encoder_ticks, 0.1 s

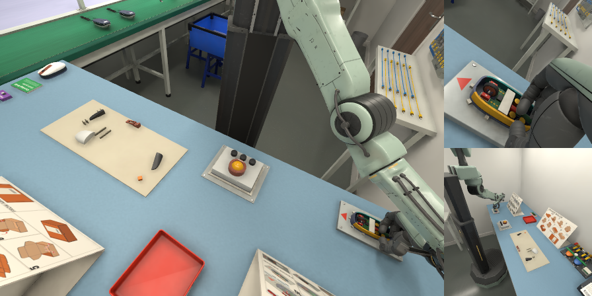R joints -31 54 27 33 -105 -120, 532 387 32, -8 -1 -100, -89 44 7, 3, tips 22 41 129, 24 72 130, 8 53 88, -13 49 79. Torso joints 631. Base. Camera 746 -151 621, -64 6 -76, -4 99 11
1697,2668,2353,2429,852,681,3,22,41,129,24,72,130,8,53,88,-13,49,79,631,0,0,2048

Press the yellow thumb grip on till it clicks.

1700,2637,2427,2439,832,710,0,22,44,129,24,69,130,8,53,89,-14,49,80,631,0,0,2048
